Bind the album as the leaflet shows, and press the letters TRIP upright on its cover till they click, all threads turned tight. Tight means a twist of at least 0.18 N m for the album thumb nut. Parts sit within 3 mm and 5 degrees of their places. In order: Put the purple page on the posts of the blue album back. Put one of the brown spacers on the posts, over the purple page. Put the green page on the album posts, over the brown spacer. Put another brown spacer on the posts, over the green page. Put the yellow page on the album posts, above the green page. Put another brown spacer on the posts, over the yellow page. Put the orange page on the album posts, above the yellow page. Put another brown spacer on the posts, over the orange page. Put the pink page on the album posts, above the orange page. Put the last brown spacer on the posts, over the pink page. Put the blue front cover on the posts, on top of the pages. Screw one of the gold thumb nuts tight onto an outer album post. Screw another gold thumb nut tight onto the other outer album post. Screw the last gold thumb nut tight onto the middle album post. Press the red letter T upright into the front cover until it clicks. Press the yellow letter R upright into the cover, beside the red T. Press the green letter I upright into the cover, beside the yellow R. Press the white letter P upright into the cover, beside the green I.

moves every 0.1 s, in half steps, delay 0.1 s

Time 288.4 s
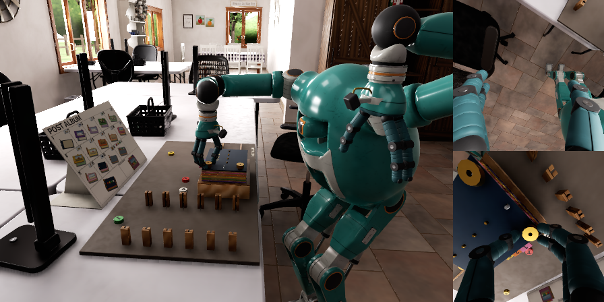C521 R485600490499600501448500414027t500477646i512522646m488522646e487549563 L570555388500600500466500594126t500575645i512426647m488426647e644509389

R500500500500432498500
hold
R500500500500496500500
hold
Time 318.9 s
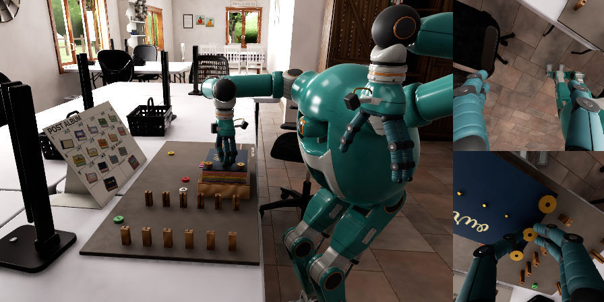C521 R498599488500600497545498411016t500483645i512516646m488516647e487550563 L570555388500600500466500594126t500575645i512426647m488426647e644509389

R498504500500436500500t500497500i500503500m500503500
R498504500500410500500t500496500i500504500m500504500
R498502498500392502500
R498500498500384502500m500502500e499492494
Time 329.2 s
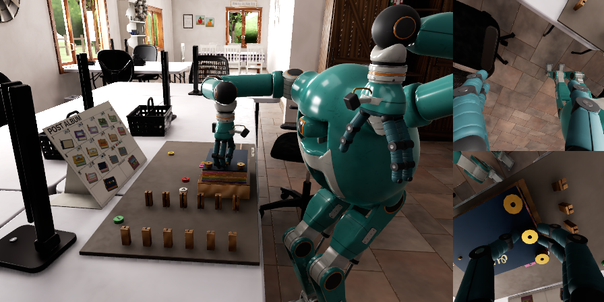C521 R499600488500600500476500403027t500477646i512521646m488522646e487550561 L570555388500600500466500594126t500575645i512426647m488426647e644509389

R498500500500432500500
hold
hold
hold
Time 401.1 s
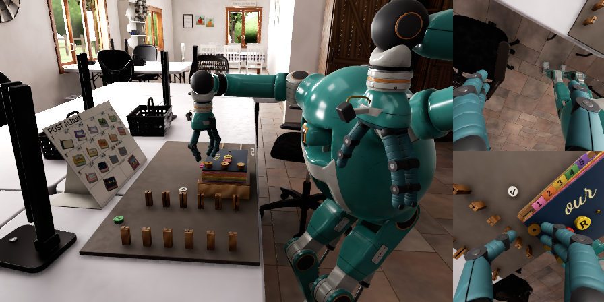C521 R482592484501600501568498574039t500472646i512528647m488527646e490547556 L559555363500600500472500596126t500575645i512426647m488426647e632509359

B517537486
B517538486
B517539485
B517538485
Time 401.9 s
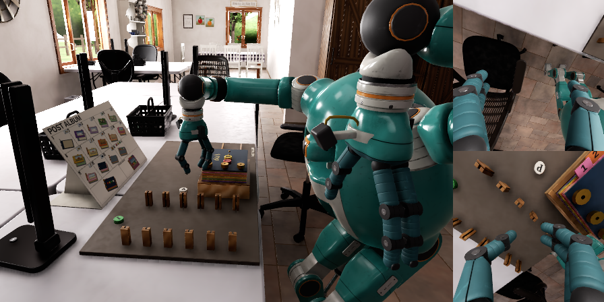C521 R476593460501600501574498568039t500472646i512528647m488527646e490547531 L542555333501600500481500598126t500575645i512426647m488426647e615509323

B513529489
B512527490
R500500502 B511524491
B509520492
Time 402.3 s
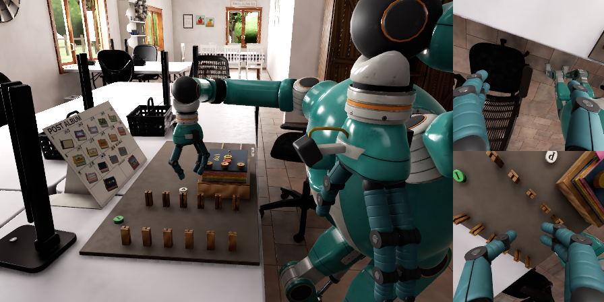C521 R473593451501600501576498565039t500472646i512528647m488527646e490547522 L536556322501600500484500599126t500575645i512426647m488426647e608509310

B507516493
B505512495
B504508497
B502504499
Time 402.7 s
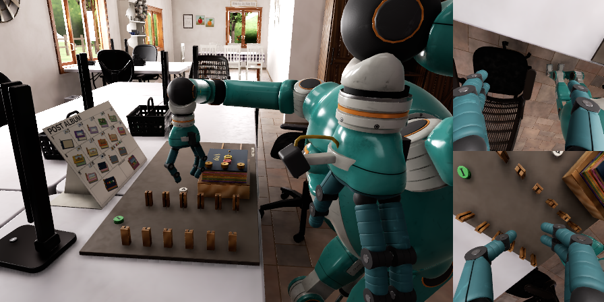C521 R472592448501600501577498564039t500472646i512528647m488527646e490547518 L532555317501600500485500599126t500575645i512426647m488426647e605509303

hold
hold
hold
hold
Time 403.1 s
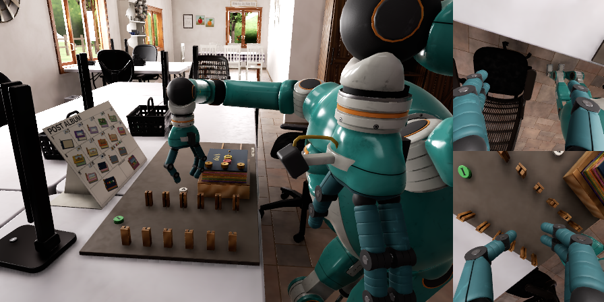C521 R472592448501600501577498564039t500472646i512528647m488527646e490547518 L532555317500600500485500599126t500575645i512426647m488426647e605509303

hold
R492504500500494500500
R484508500500484500500
R470514497500472500500
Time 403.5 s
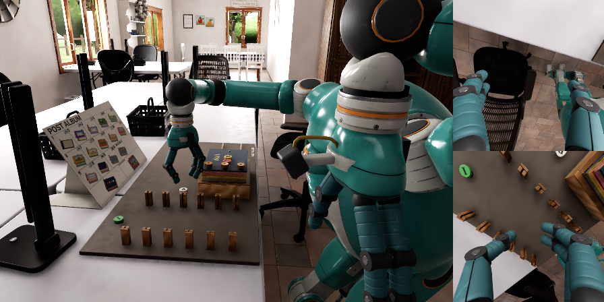C521 R470593448501600501573498568039t500472646i512528647m488527646e489547517 L532555317500600500485500599126t500575645i512426647m488426647e605509303

R458520497500460500500
R446526496500448502500
R439530497498442502500
R435530498498438502500
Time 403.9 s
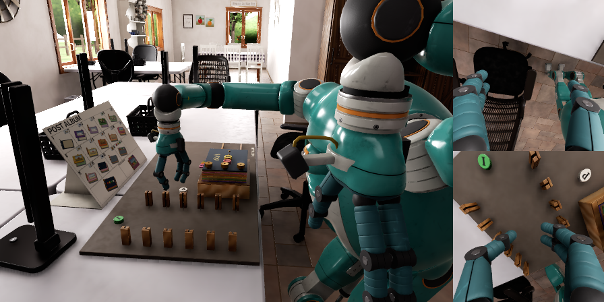C521 R459599447501600501545498589039t500472646i512528647m488527646e488550513 L532555317500600500485500599126t500575645i512426647m488426647e605509303

R435530496500438502500
R435530496500438502500
R435532496500438502500
R435530496500438502500
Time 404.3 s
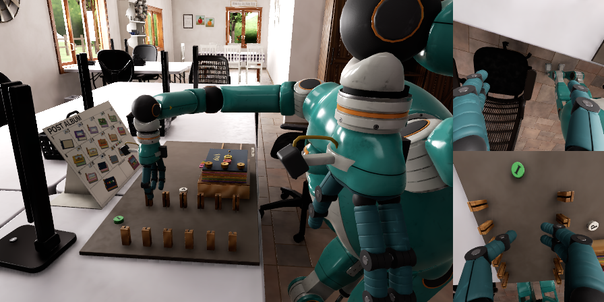C521 R445605446501600501500499600039t500472646i512528647m488527646e486552506 L532555317500600500485500599126t500575645i512426647m488426647e605509303

R437530496500438502500
R435530496499438504500
R435532498501438504500
R439532497502442502500
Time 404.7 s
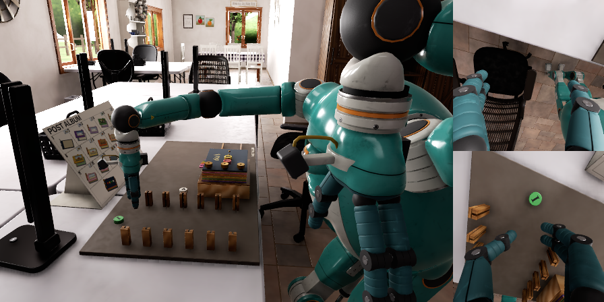C521 R431612445499600502456498590039t500472646i512528647m488527646e485554496 L532555317501600500485500599126t500575645i512426647m488426647e605509303

R446530496500448502500
R458530497500458502500
R470528497502470502500
R484520498502484502500
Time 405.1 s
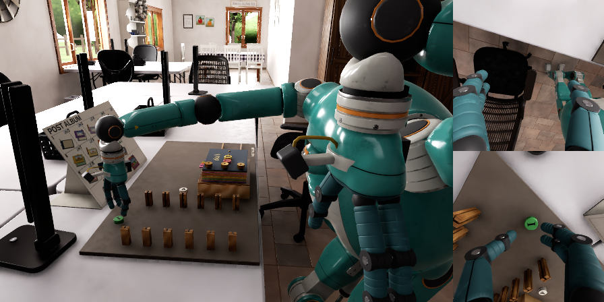C521 R422618445499600502430498572039t500472646i512528647m488527646e485555484 L532555317501600500485500599126t500575645i512426647m488426647e604509303

R492512498500494502500
R498508500
hold
hold
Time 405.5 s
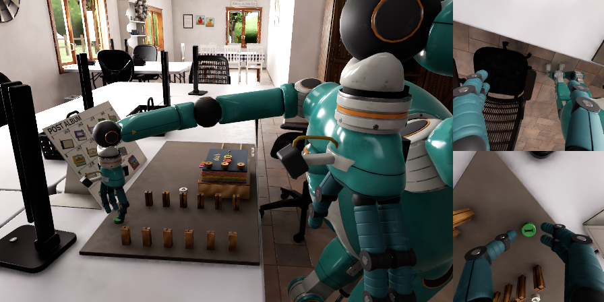C521 R421620445498600502428498570039t500472646i512528647m488527646e485556483 L532555317501600500485500599126t500575645i512426647m488426647e605509303

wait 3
R502504502500498500500
R503506503
R503508503500498500500
R502510502500498500500
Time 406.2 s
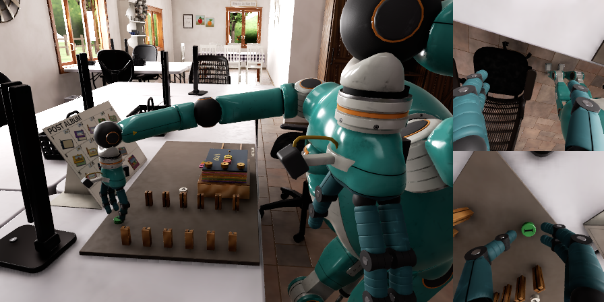C521 R421621445498600502428497569039t500472646i512528647m488527646e485557484 L532555317501600500485500599126t500575645i512426647m488426647e605509303

R502512502
R502512500
R502512500
R500512500
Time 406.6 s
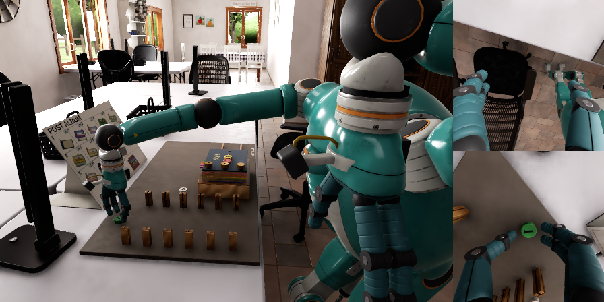C521 R421623445498600502427497568039t500472646i512528647m488527646e485558484 L532555317500600500485500599126t500575645i512426647m488426647e605509303

R500512500
R500512500
R500512500
R500500500
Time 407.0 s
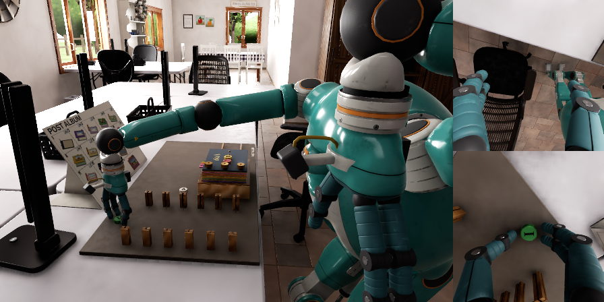C521 R421626445498600501427498569039t500472646i512528647m488527646e485559484 L532555317500600500485500599126t500575645i512426647m488426647e605509303

hold
Rt500499500
hold
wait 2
Rt500503500i500497500m500498500
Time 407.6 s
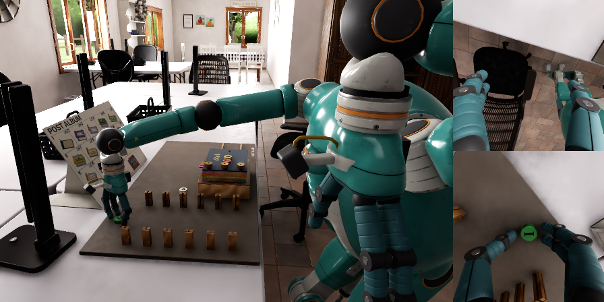C521 R421626445498600502427497568039t500472645i512528647m488527646e485559484 L532555317500600500485500599126t500575645i512426647m488426647e605509303

Rt500505500i500495500m500495500
R498498500i500495500
Rt500505500i500495500m500495500
Rt500505500i500495500m500495500
Rt500505500i500495500m500495500
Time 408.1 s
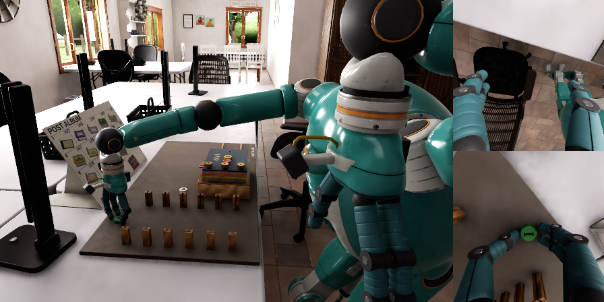C521 R421625445498600502427497569027t500478645i512522647m488522646e485559484 L532555317501600500485500599126t500575645i512426647m488426647e605509303

Rt500505500i500495500m500495500
Rt500505500i500495500m500495500
Rt500503499i500497499m500498499
Rt500516493i500488495m500488495
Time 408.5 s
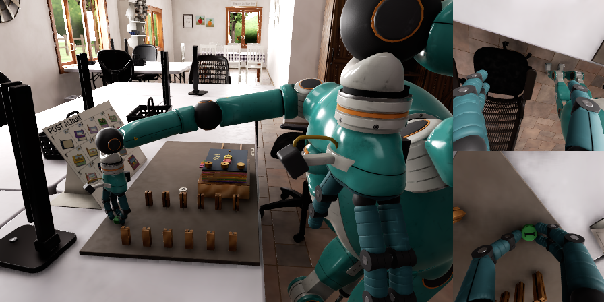C521 R421625445498600502427497569021t500481646i512519647m488519647e485559484 L532555317500600500485500599126t500575645i512426647m488426647e605509303

Rt500527486i500478491m500479491
Rt500533481i500474488m500475489
hold
Ri500474488m500475489
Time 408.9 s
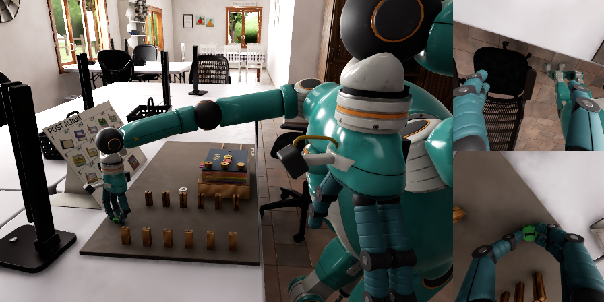C521 R421625445498600502427497568017t500483644i512518646m488517646e485559484 L532555317501600500485500599126t500575645i512426647m488426647e605509303

Rt500530483i500473488
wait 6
R500498500
R500492500
R505478503502498500500
R510464508502496500500
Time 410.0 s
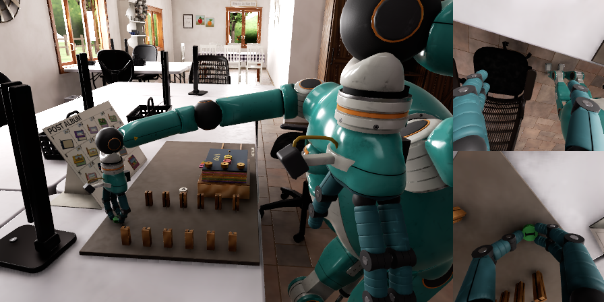C521 R421624445498600502427497568017t500483644i512518646m488517646e485558485 L532555317501600500485500599126t500575645i512426647m488426647e605509303

R520448519500494500500
R532436530498492498500
R542426540500490498500
R549422546500488498500
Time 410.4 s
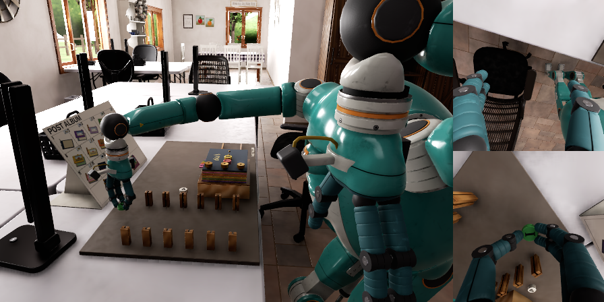C521 R427612450498600502424497564017t500483644i512518646m488517646e485552500 L532555317501600500485500599126t500575645i512426647m488426647e605509303

R555424549500488498500
R558428552500486498500
R565444558500484498500
R570462563498484498500
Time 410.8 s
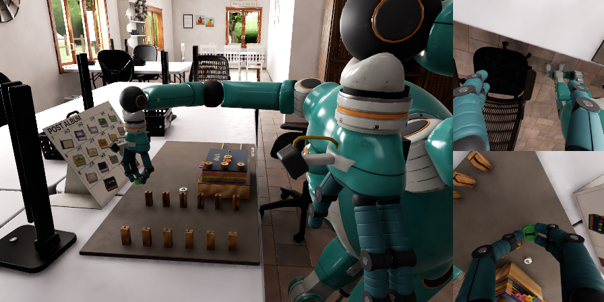C521 R439596461497600502418496556017t500483644i512518646m488517646e490545518 L532555317500600500485500599126t500575645i512426647m488426647e605509303

R574480570498482498500
R578492573500480498500
R582500574500480498500
R582500574500480498500
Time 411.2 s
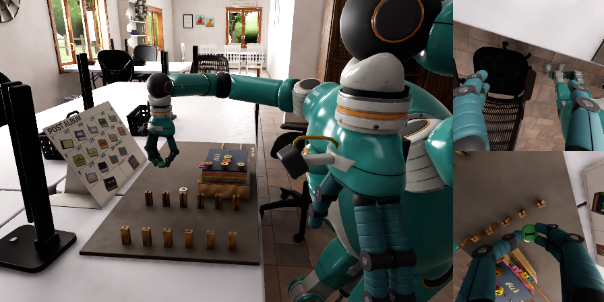C521 R455593476497600502411496545017t500483644i512518646m488517646e501542538 L532555317500600500485500599126t500575645i512426647m488426647e605509303

R582500574500480498500
R580500573500480498500
R582500574500480498500
R582500574498482498500
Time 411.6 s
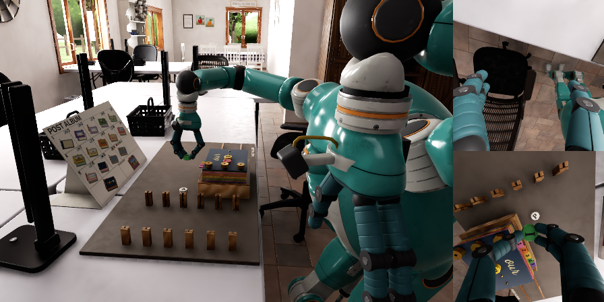C521 R473593492497600502405496531017t500483644i512518646m488517646e519535554 L532555317500600500485500599126t500575645i512426647m488426647e605509303

R582500574498482498500
R580500573500480498500
R577504569500482498500
R571508565500484500500
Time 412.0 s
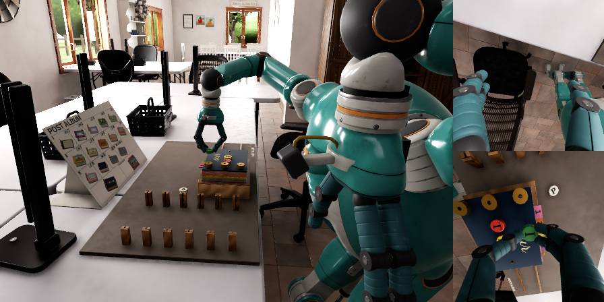C521 R490593508497600501401497517017t500483644i512518646m488517646e544521562 L532555317500600500485500599126t500575645i512426647m488426647e605509303

R556516552500486500500e584454500
R539520535500490498500
R520520519500494498500
R508516510
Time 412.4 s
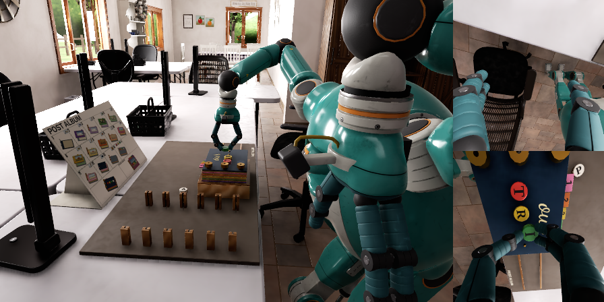C521 R501596517498600501400498508017t500483644i512518646m488517646e557514562 L532555317500600500485500599126t500575645i512426647m488426647e605509303

R502508502
Rt500530484i500473487
R500500500
hold
hold
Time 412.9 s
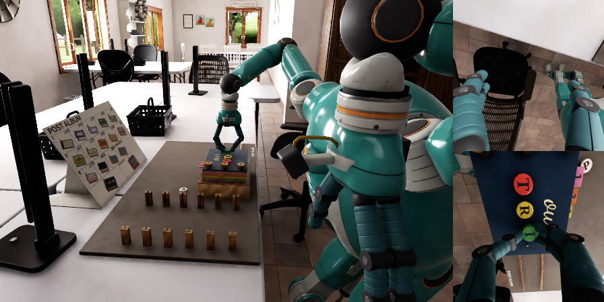C521 R502598518498600501400498507017t500483644i512518646m488517646e557514562 L532555317501600500485500599126t500575645i512426647m488426647e605509303

R502500500500502502500
R504502501498504502500
R506502501498504502500
R506500501498506502500
R506500499498506502500
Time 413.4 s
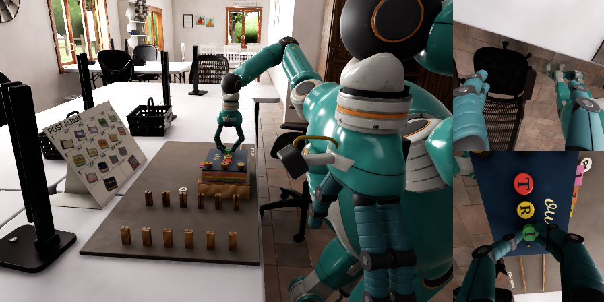C521 R503598518497600500401497510017t500483644i512518646m488517646e559513562 L532555317501600500485500599126t500575645i512426647m488426647e605509303

R504502499498504502500
R502502500498502502500
hold
hold
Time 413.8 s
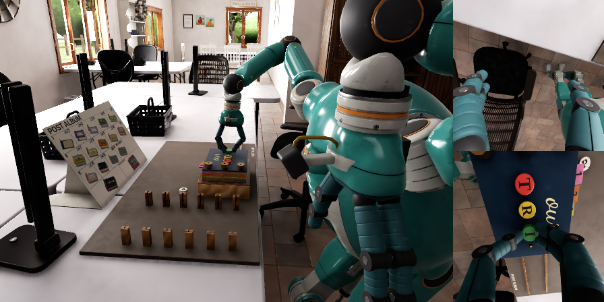C521 R504598518496600499401496513017t500483644i512518646m488517646e560512562 L532555317501600500485500599126t500575645i512426647m488426647e605509303

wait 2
R500500500
R500502500
R502506498498500502500
R502510498
R500510500
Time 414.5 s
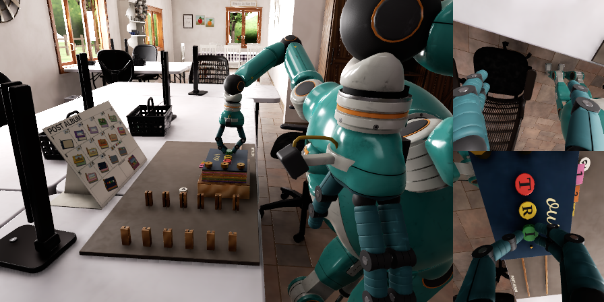C521 R504599518495600497401495513017t500483644i512518646m488517646e561512562 L532555317500600500485500599126t500575645i512426647m488426647e605509303

R500512500
R500512500
R500512500
R500512500
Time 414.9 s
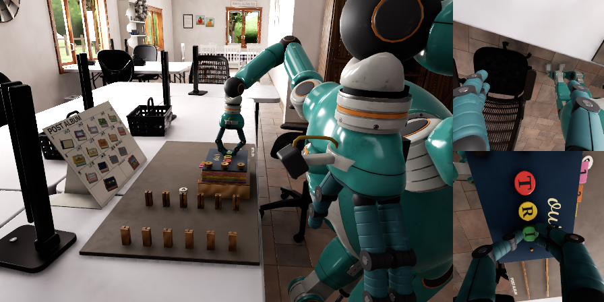C521 R504601518495600498401495513016t500483644i512518646m488517646e560512562 L532555317500600500485500599126t500575645i512426647m488426647e605509303

R500514500
hold
hold
R498500502t500530483i500474488
hold
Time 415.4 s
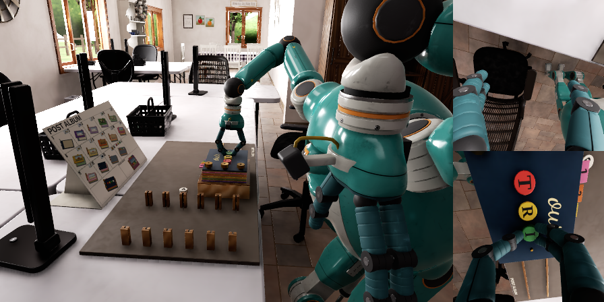C521 R504601518495600498401496513016t500483644i512518646m488517646e559512562 L532556317501600500485500599126t500575645i512426647m488426647e605509303

R500502500
R500502500
hold
R500500500
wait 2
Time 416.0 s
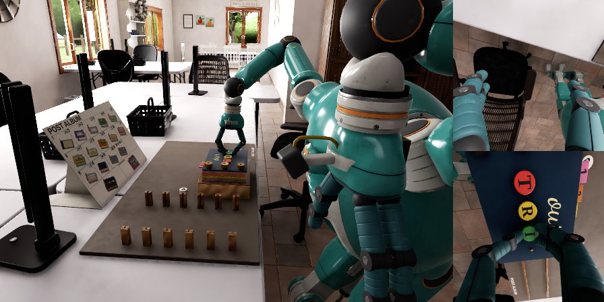C521 R504601518495600498401495513016t500483644i512518646m488517646e560512562 L532555317500600500485500599126t500575645i512426647m488426647e605509303

hold
Rt500525487i500479491m500480492
R500506500t500510496i500491497m500492497
R500512500t500499500i500501500m500501500
R500514498t500498500i500502500m500502500
Rt500497500i500503500m500502500
R500512500t500495501i500503500m500503500
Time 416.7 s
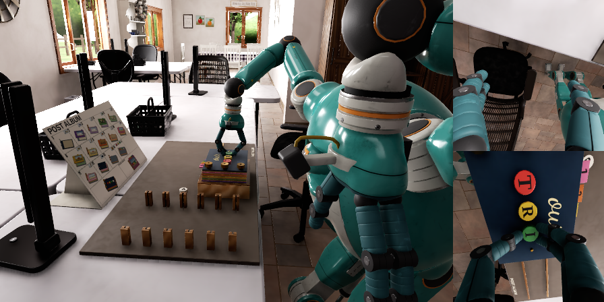C521 R504602518495600498401495513020t500482643i512520646m488519645e559512562 L532555317500600500485500599126t500575645i512426647m488426647e605509303

Rt500489502i500508500m500509501
Rt500486503i500509500m500511501
Rt500484504i500510501m500512502
Rt500483504m500510502
R504510499t500482504i500501500m500508501
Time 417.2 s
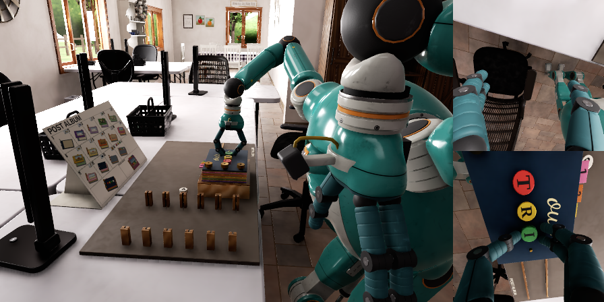C521 R503602518494600498401495513032t500479643i512529647m488527646e559512562 L532556317501600500485500599126t500575645i512426647m488426647e605509303

Rt500482504i500498500m500506501
Rt500482504i500497500
R506508499t500486504m500501501
R506502499t500497502i500497500m500497500
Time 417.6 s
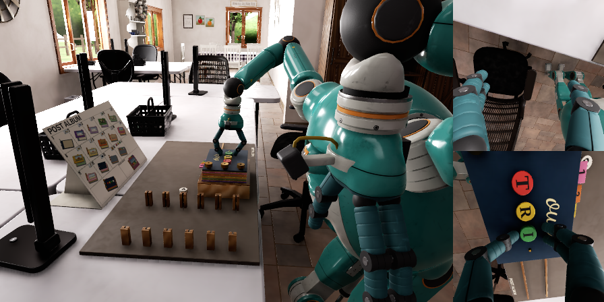C521 R503601518495600498401495512038t500475644i512528647m488533647e559512562 L532556317501600500485500599126t500575645i512426647m488426647e605509303

R502490498500502500500t500506499i500494498m500491498
R495478495500504500500t500498501i500500499m500495500
R477470485500512500500i500501500m500498500
R459472472500522498500t500495501i500503501
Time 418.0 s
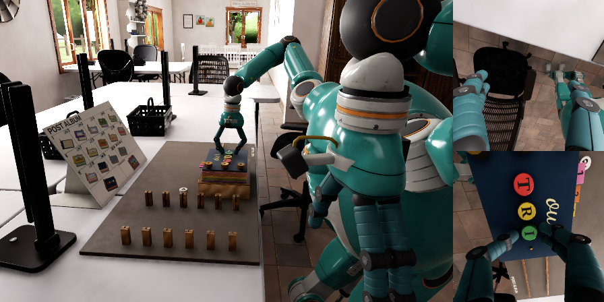C521 R503598517495600498401496515034t500475645i512525646m488527646e558513562 L532555317500600500485500599126t500575645i512426647m488426647e605509303

R439482460500534498500
R425492450500542498500
R418498445500546498500
R416500444502548498500
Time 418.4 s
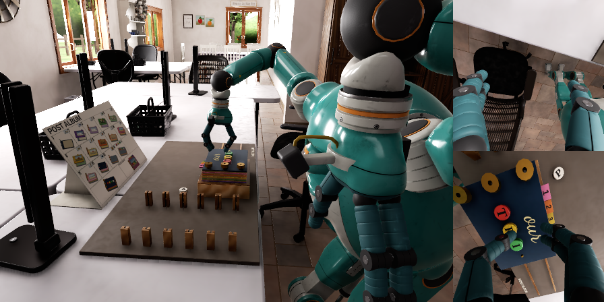C521 R489595508496600499408497540039t500471645i512527647m488528647e538525562 L532555317500600500485500599126t500575645i512426647m488426647e605509303

R420510447502546498500
R427524451500542498500e411554459
R441544460500536498500
R454562467502528500500
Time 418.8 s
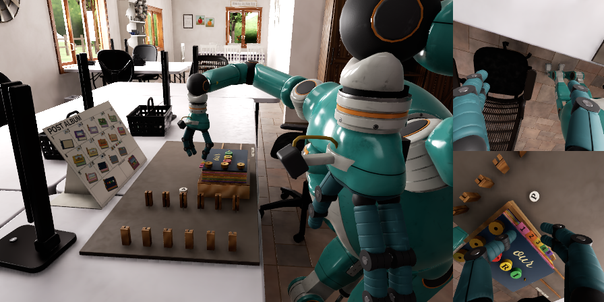C521 R472598497498600501426498568039t500471645i512527647m488528647e518538554 L532556317501600500485500599126t500575645i512426647m488426647e604509303

R464578476502522500500
R473584482502516500500
R482574488500510502500
R488558491500506502500
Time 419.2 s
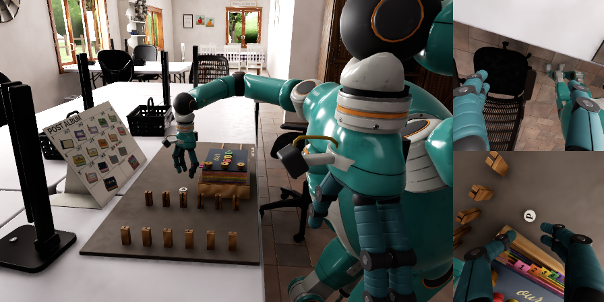C521 R465615492499600502437498578039t500471645i512527647m488528647e511548549 L532555317501600500485500599126t500575645i512426647m488426647e605509303

R493538494500504502500
R498520498500502500500
R500508500
hold
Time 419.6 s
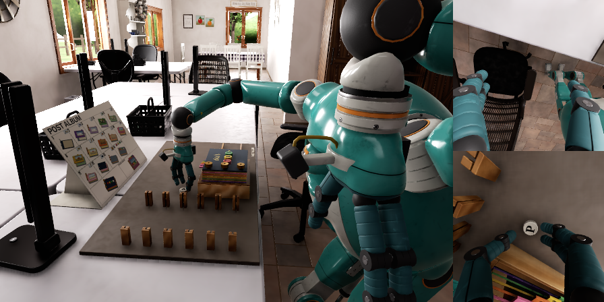C521 R464621491499600502440498580039t500471645i512527647m488528647e510551548 L532555317500600500485500599126t500575645i512426647m488426647e605509303

hold
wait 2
R500502502
R498504502
R497506503500498502500
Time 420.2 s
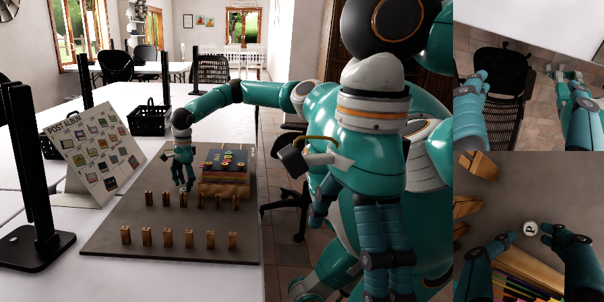C521 R464622491499600502440498580039t500471645i512527647m488528647e510551548 L532555317500600500485500599126t500575645i512426647m488426647e605509303

R498508502
R500510502
R500510500
R500512500
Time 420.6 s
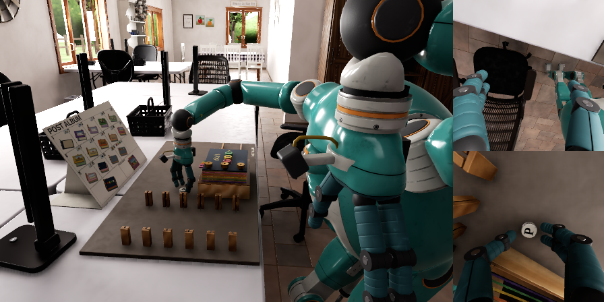C521 R463624492498600502439497579039t500471645i512527647m488528647e510552548 L532555317500600500485500599126t500575645i512426647m488426647e605509303

R500512500
R500512500
R500512500
R500500500
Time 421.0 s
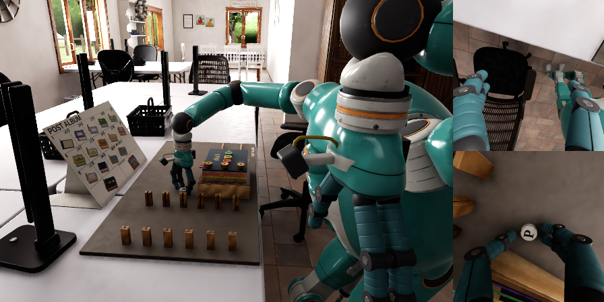C521 R463626492498600502439497579039t500471645i512527647m488528647e510553548 L532555317500600500485500599126t500575645i512426647m488426647e605509303

hold
hold
hold
hold
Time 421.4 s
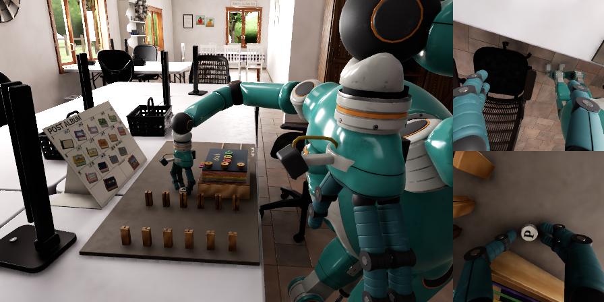C521 R463626492498600502439497579039t500471645i512527647m488528647e510553548 L532555317501600500485500599126t500575645i512426647m488426647e605509303

hold
Rt500502500i500498500m500498500
Rt500505500i500495500m500495500
Rm500495500
Rt500505500i500495500m500495500
Rt500505500i500495500m500495500
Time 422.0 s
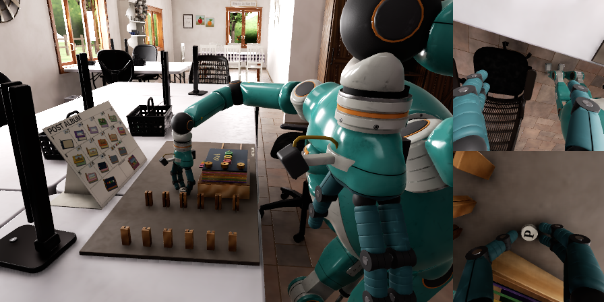C521 R463626492498600502439497579031t500475645i512523647m488524647e510553548 L532555317500600500485500599126t500575645i512426647m488426647e605509303

Rt500505500i500495500m500495500
Rt500505500i500495500m500495500
Rt500505500i500495500m500495500
Rt500501500i500499500m500495500
